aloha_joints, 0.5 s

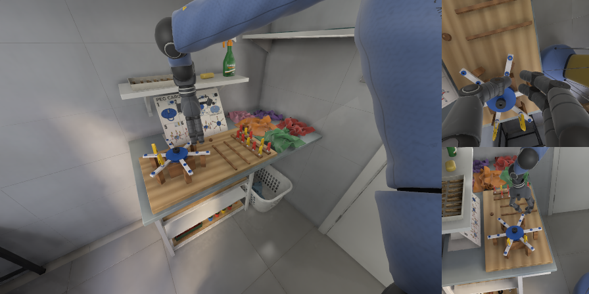R joints 133 15 -118 105 -71 40 -11, 681 -8 188, -8 -8 -99, -99 -7 8, 14, tips 0 -19 176, 15 18 178, -15 17 178. Torso joints 483. Base. Head -10 35. Camera 142 -18 516, 81 -14 -58, -17 -99 0
[2.328, 0.263, -2.067, 1.825, -1.231, 0.703, -0.192, 0.09, 0.000, -0.019, 0.176, 0.015, 0.018, 0.178, -0.015, 0.017, 0.178, 0.483, 0.000, 0.000, 0.000, -0.171, 0.610]

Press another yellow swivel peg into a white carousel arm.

[2.338, 0.439, -2.194, 1.835, -1.249, 0.641, -0.262, 0.09, 0.000, -0.019, 0.176, 0.015, 0.018, 0.178, -0.015, 0.017, 0.178, 0.483, 0.000, 0.000, 0.000, -0.169, 0.611]
